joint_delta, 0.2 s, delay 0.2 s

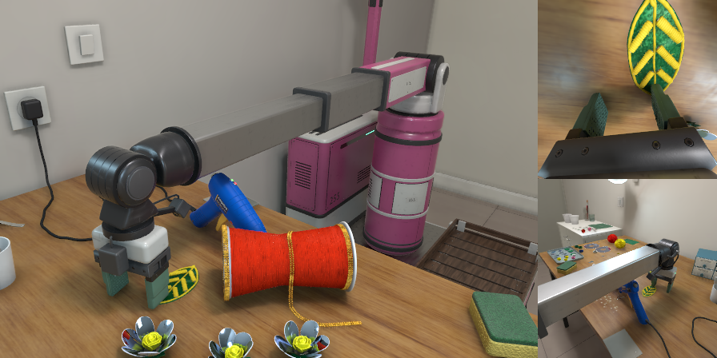R joints 87 91 286 361 0 -92 -13, 5 -1185 15, 1 0 -100, 96 28 1, 63. Camera 490 -1487 437, -57 72 -41, 78 63 2

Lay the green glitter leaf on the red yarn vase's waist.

R499505506505497496502500
